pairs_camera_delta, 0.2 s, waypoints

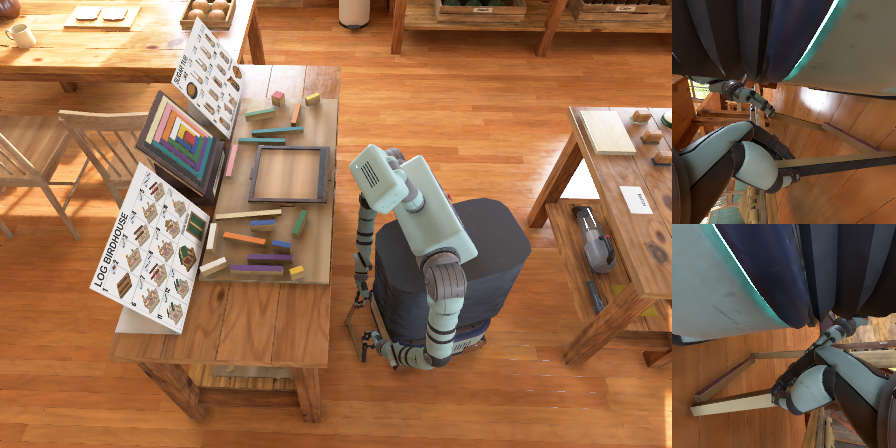R 94 350 2055, -41 75 52, 46 67 -59, 0, tips 9 33 104, 17 36 102, 4 53 107. L 124 496 1931, -57 48 67, 10 85 -52, 7, tips 12 -29 104, 18 -49 105, 3 -50 105. Base. Camera 2048, -1 -60 -80

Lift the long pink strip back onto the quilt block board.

R: position x=+1 y=+0 z=+0 rotation rx=-0.2 ry=+0.1 rz=+0.3 thumb thumb_x=+6 thumb_y=+14 thumb_z=-5 index index_x=+0 index_y=-2 index_z=-1 middle middle_x=+0 middle_y=-14 middle_z=-7 | L: position x=+0 y=-2 z=+1 rotation rx=+0.8 ry=+0.3 rz=+0.5 grip=-7 thumb thumb_x=+4 thumb_y=-22 thumb_z=-9 index index_x=-1 index_y=+14 index_z=-6 middle middle_x=+1 middle_y=+9 middle_z=-4 | base forward=+0 left=+0 turn_left=+0.0
